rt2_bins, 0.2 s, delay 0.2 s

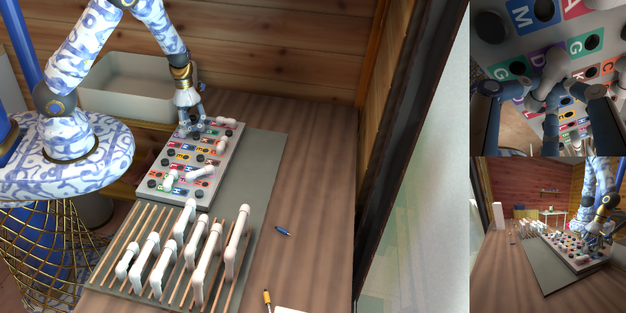R 395 192 67, 12 -21 -97, 47 -85 25, 11, tips 0 -19 144, 6 10 141, -4 10 141. Base. Camera 540 -947 920, 0 76 -65, 100 0 1

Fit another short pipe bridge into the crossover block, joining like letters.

0 128 128 128 128 128 128 172 128 115 131 143 137 133 113 136 133 128 128 128
